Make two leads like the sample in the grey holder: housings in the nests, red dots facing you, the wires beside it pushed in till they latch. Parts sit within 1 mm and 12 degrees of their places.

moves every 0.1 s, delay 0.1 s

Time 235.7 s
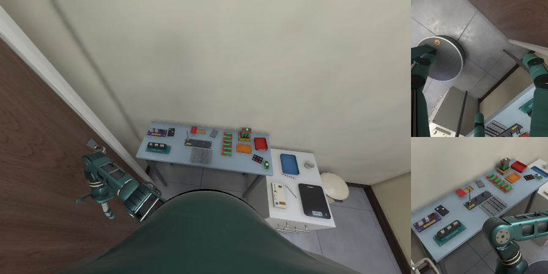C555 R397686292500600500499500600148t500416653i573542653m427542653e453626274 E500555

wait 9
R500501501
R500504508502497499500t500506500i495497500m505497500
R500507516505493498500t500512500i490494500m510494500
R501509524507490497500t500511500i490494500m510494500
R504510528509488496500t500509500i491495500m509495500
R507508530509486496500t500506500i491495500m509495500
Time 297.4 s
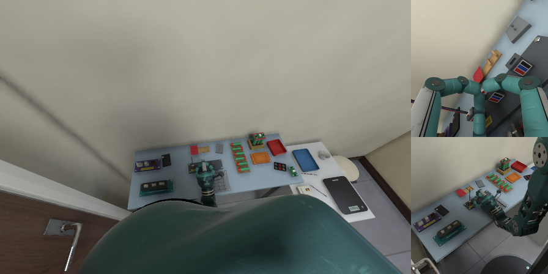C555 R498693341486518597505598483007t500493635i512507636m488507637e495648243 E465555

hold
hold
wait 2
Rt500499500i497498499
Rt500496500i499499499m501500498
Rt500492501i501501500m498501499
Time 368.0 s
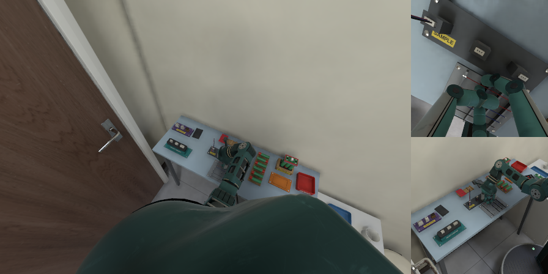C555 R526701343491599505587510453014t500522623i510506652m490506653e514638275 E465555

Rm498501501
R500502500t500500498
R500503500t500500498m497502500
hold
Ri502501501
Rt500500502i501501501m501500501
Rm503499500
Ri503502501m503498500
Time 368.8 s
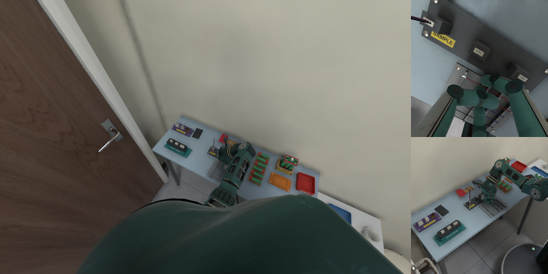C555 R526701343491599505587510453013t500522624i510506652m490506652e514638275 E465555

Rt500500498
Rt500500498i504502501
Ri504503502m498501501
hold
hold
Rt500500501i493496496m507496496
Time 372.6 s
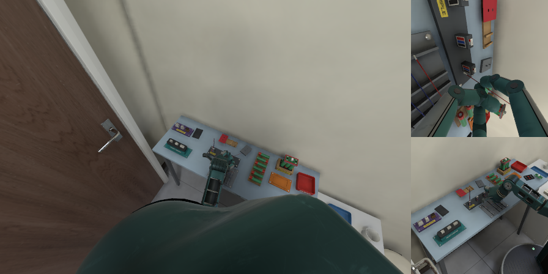C555 R535686343556553563562422511009t500522618i509505650m494503650e495648245 E465555

R502497499505489486500
R502497499505490485500
R502497500505490485500
R502498500504489485500
R503499500504490485500
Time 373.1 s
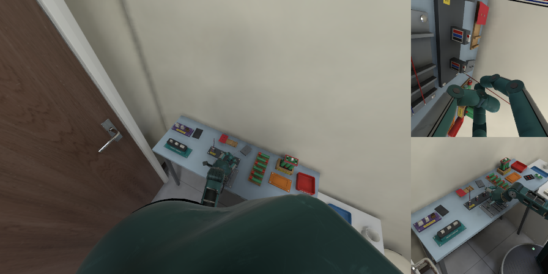C555 R536684344553531579535407513009t500522618i509505650m494503650e493648237 E465555

R503501501504491486500
R503502502504491487500
R504504505503493489500
R505506508502495492500
R506506511
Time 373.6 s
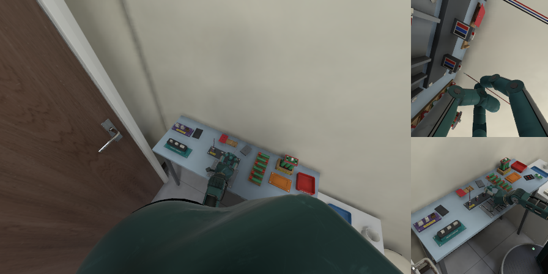C555 R537685346547516587513401511009t500522618i509505650m494503650e492648235 E465555

R507505511
R504503507500500500500
R501501502
hold
hold
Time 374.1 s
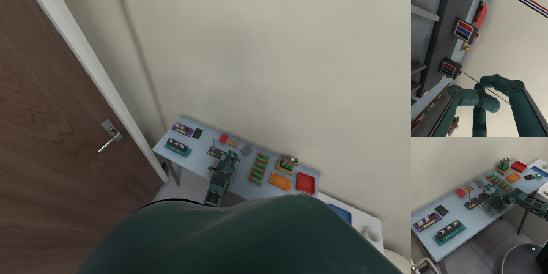C555 R540686349546514588511401510009t500522618i509505650m494503650e494648239 E465555

hold
hold
hold
R500500499502501498500
R499501499503501496500
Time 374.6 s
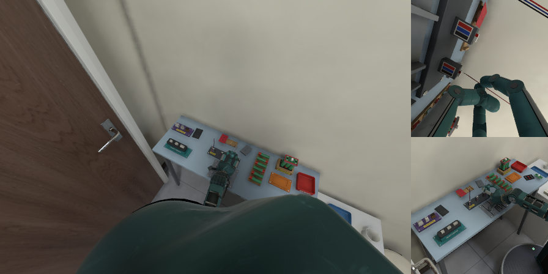C555 R540686349547513588510401509009t500522618i509505650m494503650e493648239 E465555

R498501499502500497500
hold
hold
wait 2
R501501500
R502502500
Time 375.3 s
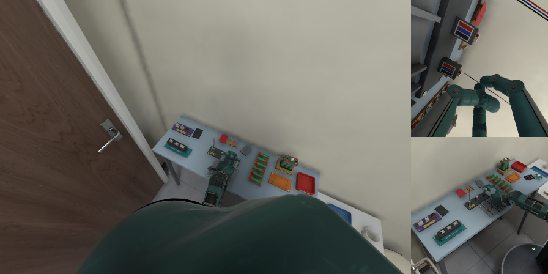C555 R539687349547510588507401507009t500522618i509505650m494503650e493648238 E465555

hold
hold
hold
hold
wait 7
R499501500
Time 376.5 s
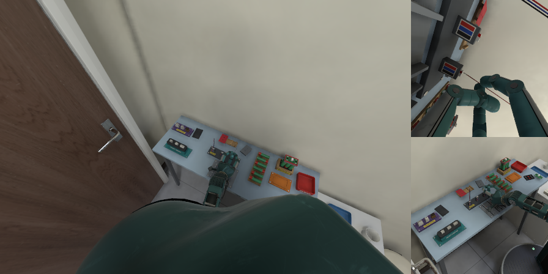C555 R540687349547510588507401507009t500522618i509505650m494503650e493648239 E465555

hold
R500500500
hold
hold
R500501500
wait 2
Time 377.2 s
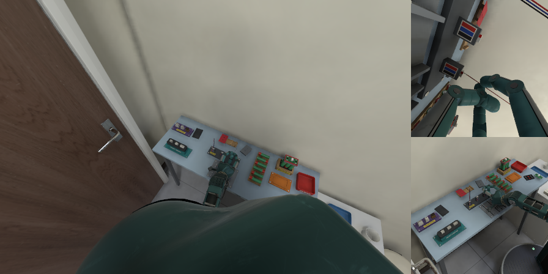C555 R540687349547510588507401507009t500522618i509505650m494503650e493648239 E465555

hold
R500501498
R500501496
R500501495
R500501495
hold
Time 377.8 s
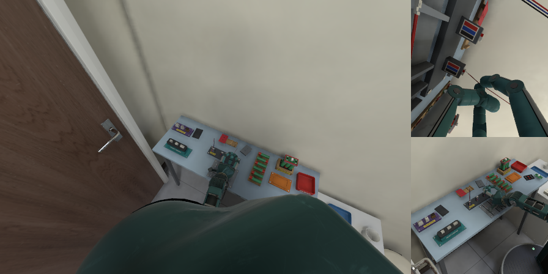C555 R540688347547510588507401507009t500522618i509505650m494503651e493648237 E465555

hold
hold
R500500500
R500500498
hold
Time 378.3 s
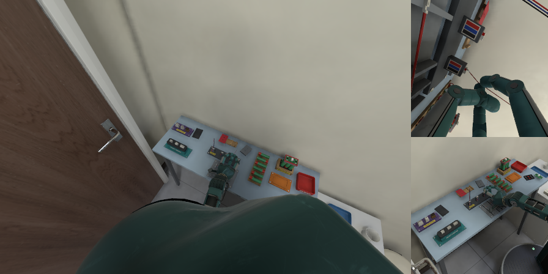C555 R540688347547510588507401507009t500522618i509505650m494503650e493648237 E465555

hold
hold
hold
R501500500
R502500500
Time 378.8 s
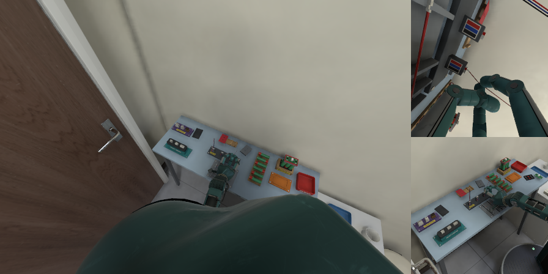C555 R540688346547510588507401507009t500522618i509505650m494503650e493648237 E465555

hold
hold
hold
R499500501
R498500503
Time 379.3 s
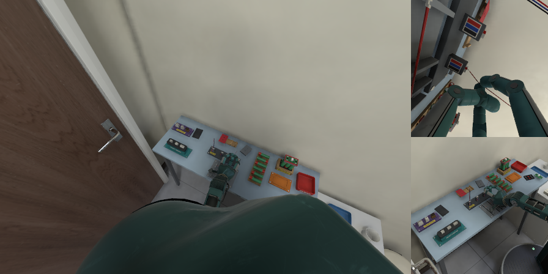C555 R540688346547510588507401507009t500522618i509505650m494503650e493648237 E465555

R498500504
R499499503
hold
hold
hold
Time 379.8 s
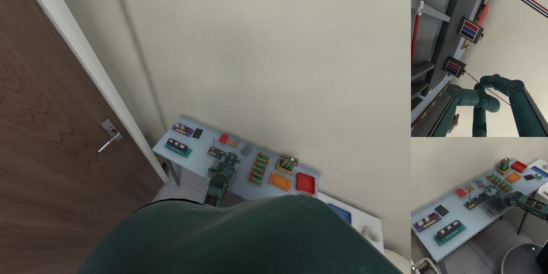C555 R540688348547510588507401507009t500522618i509505650m494503650e493648238 E465555

hold
hold
R499500501
R499500502
R499500503
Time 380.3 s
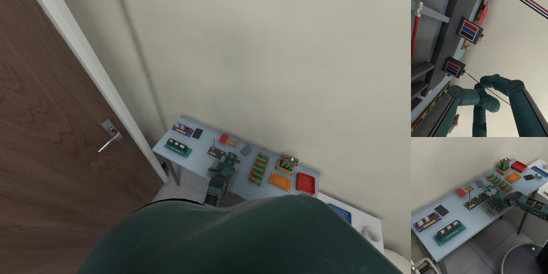C555 R539688348547510588507401507009t500522618i509505650m494503650e493648238 E465555

R499500502
hold
hold
hold
R500501501
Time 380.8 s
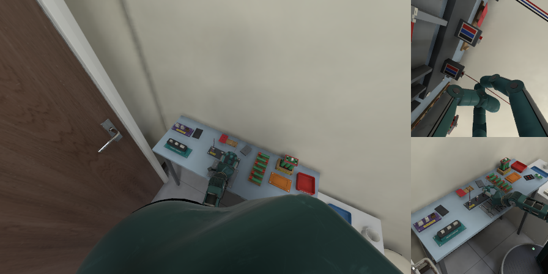C555 R539688349547510588507401507009t500522618i509505650m494503650e493648238 E465555

hold
R500501501
R500501501
R500501501
R499501500
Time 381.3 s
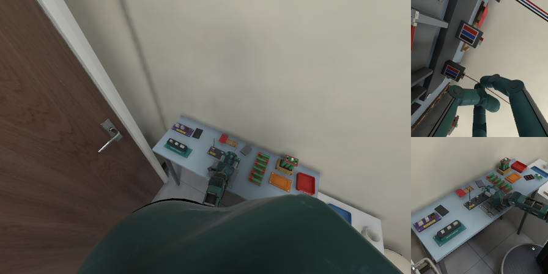C555 R539688349547510588507401507009t500522618i509505650m494503650e494648239 E465555

hold
R500501500
hold
hold
R500501500
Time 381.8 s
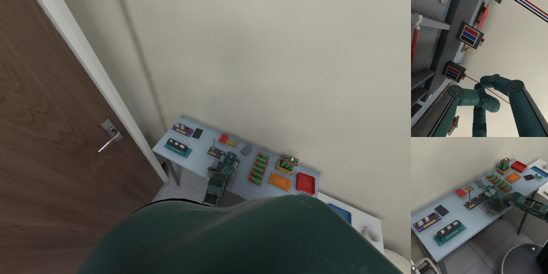C555 R539689349547510588507401507009t500522618i509505650m494503650e494648239 E465555

R500502500
R500502500
R500501499
hold
R499501499
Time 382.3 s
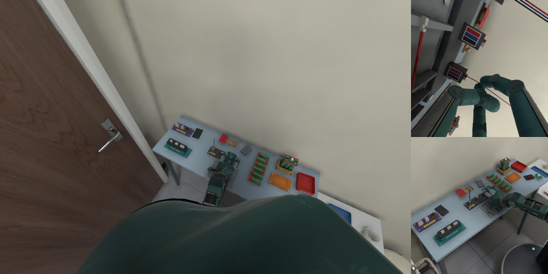C555 R539689349547510588507401507009t500522618i509505650m494503650e494648239 E465555

R500501500
hold
hold
R500501501
hold
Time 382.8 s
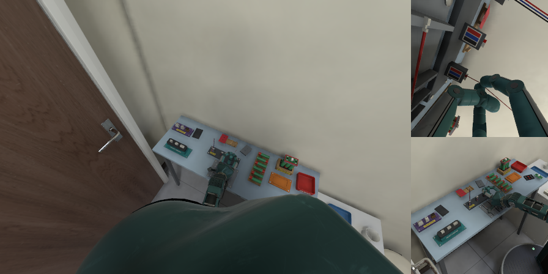C555 R539690349547510588507401507009t500522618i509505650m494503650e494648239 E465555

R499500501
R499500500
R500500499
hold
hold
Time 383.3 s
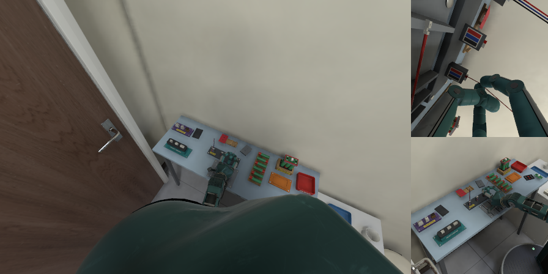C555 R539690349547510588507401507009t500522618i509505650m494503650e494648239 E465555

hold
Ri502501500m498501500
hold
Rt500500499i502501500m498501500
Rm497502501
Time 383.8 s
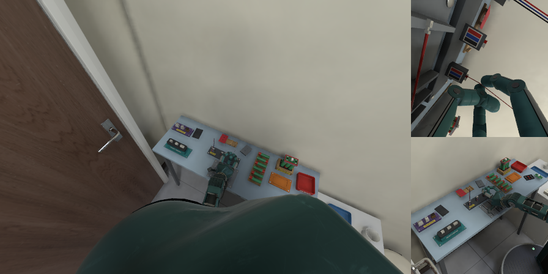C555 R539690349547510588507401507012t500522618i511506651m493504650e494648239 E465555

Ri500500501m496502502
Rt500500501i499499501
Rm499501501
Rt500500502
Rt500500502i500500501
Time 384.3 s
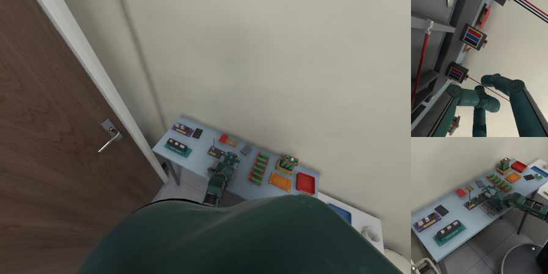C555 R539690349547510588507401507014t500522618i510506652m489506652e494648239 E465555

Rt500500503
Rt500500503
Rt500500503
R499500499t500500502
R495498491500501501500t500500499
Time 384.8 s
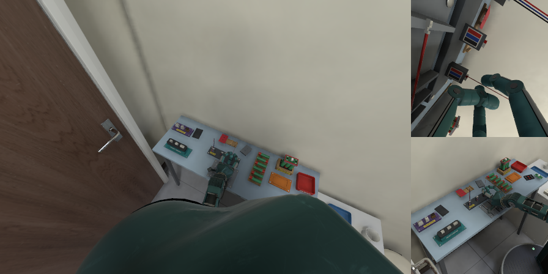C555 R539690349547510588507401507014t500522622i510506653m489506652e494648239 E465555

R490496483499502503500
R489495483498505507500
R492493488497508512500t500500501
R493494493497509514500
R494496495496510515500t500500502
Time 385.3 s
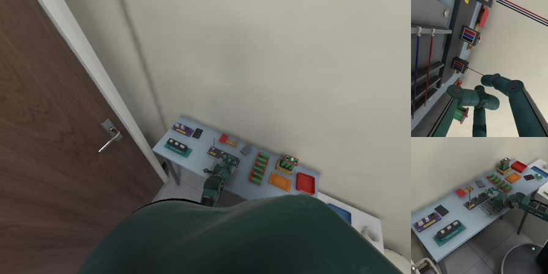C555 R534687342553521582524403510015t500522622i510506653m489506652e492648233 E465555

R494498496496510515500t500500502
R495498496496510515500
R495500497496510515500t500500498
R495500498496510515500t500500499
R496501499495510515500t500500499
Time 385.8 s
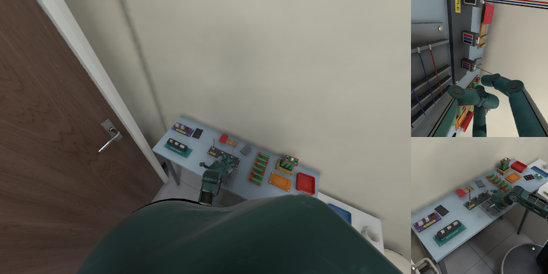C555 R531687339559544568552415510015t500522622i510506653m489506652e493648237 E465555

R497501500495511515500
R497502500496511515500t500500501
R496502500496511515500t500499502
R496502499495510514500
R497502499495510514500t500500498
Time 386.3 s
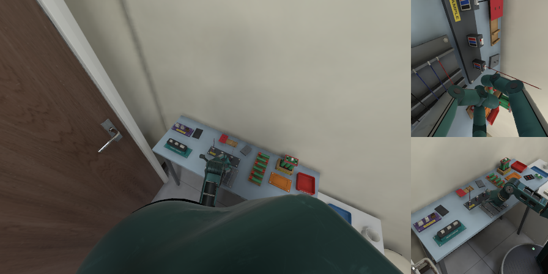C555 R529689338556565552575433503014t500522624i510506653m489506652e495648245 E465555

R497503499495510515500t500500498
R496502499495511515500
R496501499496511515500
R496501499496510515500t500500501
R497502498495510515500t500500502
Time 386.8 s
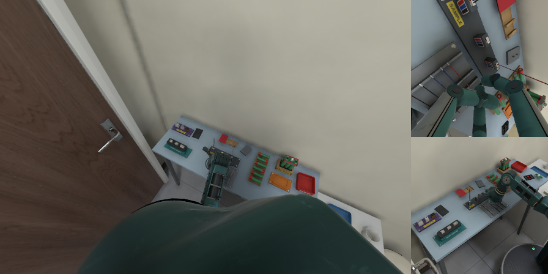C555 R527690337545581537589454493014t500522622i510506653m489506652e497647252 E465555

R497501499495510514500
R497501499495511514500t500501498
R496501498495511515500t500500498
R497501498495510515500t500500499
R497501498495510515500t500500501
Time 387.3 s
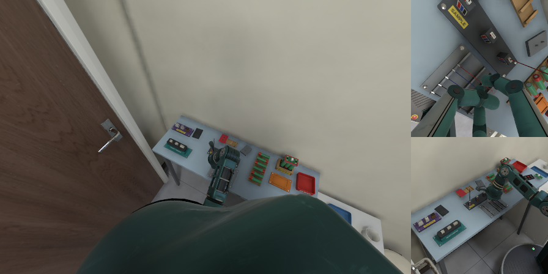C555 R524691336524595520595481476014t500522622i510506653m489506652e502645260 E465555

R497501498495510515500t500500502
R497502498495510514500t500500502
R497503499495510514500
R497504499495509513500t500500498
R498505499496508511500t500500498
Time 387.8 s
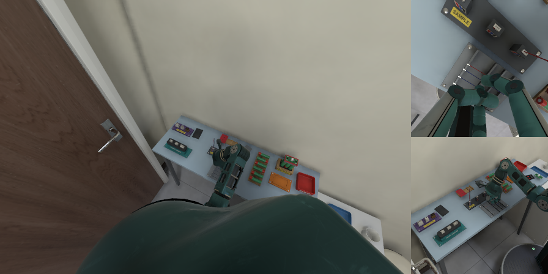C555 R522693334501600508591503459014t500522624i510506653m489506652e507643265 E465555

R499506499497507509500
R499508500498504506500
R499510500499502503500t500500501
R499508499t500500502
R500503499
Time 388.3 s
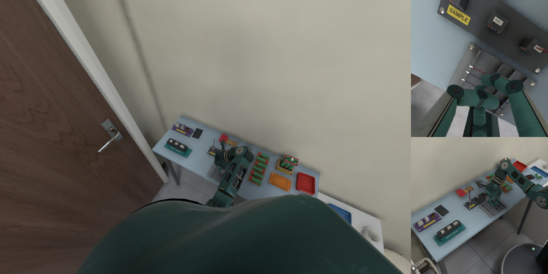C555 R521697334491599505587510453014t500522623i510506653m489506652e509643266 E465555

R500500500500500500500t500500498
Rt500500498
R500500500
R499502498t500500501
R498504497t500500502
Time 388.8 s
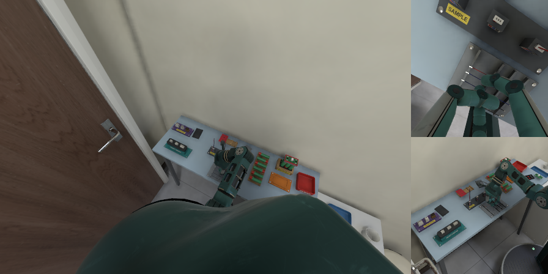C555 R521697334491599505587510453014t500522622i510506653m489506652e509643265 E465555

R498505498
R499505499
R500503500t500500498
Rt500500498
R501501501
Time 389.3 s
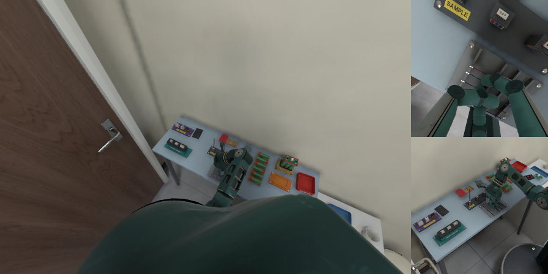C555 R521699333491599505587510453014t500522622i510506653m489506652e508643265 E465555

R501502501t500500501
R501502502t500500502
R501503502
R500503501
R500503500t500500498
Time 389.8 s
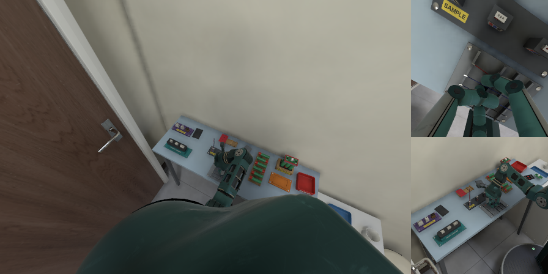C555 R521701334491599505587510453014t500522624i510506653m489506652e509643266 E465555

R500502500t500500499
Rt500500499
Ri501501500
Rt500500501i502501501m500500501
Rt500499502
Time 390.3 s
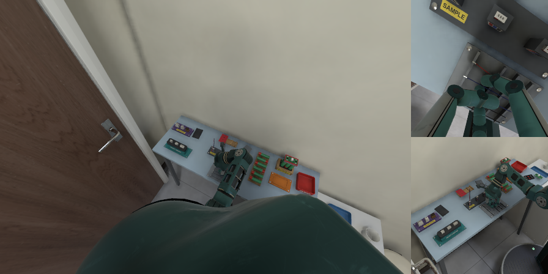C555 R521701334491599505587510453014t500522623i510506652m490506652e509643266 E465555

hold
Rt500500498i502501501m500500501
Rt500500498
Rm499501500
Ri502501501m498501500
hold
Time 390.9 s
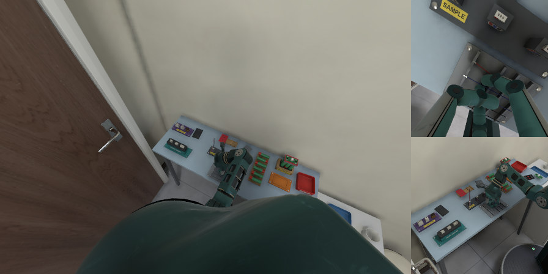C555 R521701334491599505587510453014t500522622i511506653m490506653e509643266 E465555

R500502500t500500502i499500500
hold
Rt500501499
hold
hold
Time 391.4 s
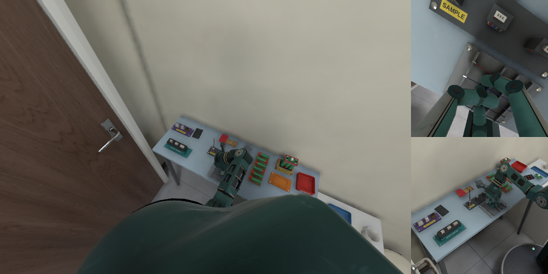C555 R521701334491599505587510453014t500522623i510506652m489506652e509643266 E465555

Rt500500501i493496497m506496497
Rt500499502i493496496m507496496
hold
hold
Rt500500498m504498498
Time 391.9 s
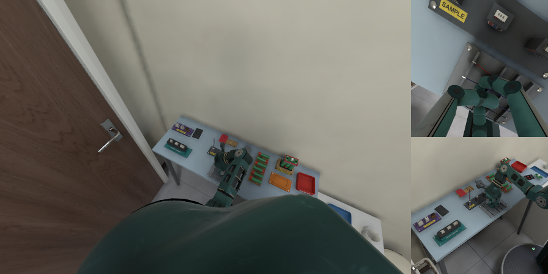C555 R521701334491599505587510453009t500522624i507504650m492504650e509643266 E465555

hold
hold
Rt500499499
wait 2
R500492500501499499500t500500499
R500485500501498498500
R501485500502495494500t500501499
R502488501504492490500t500501498
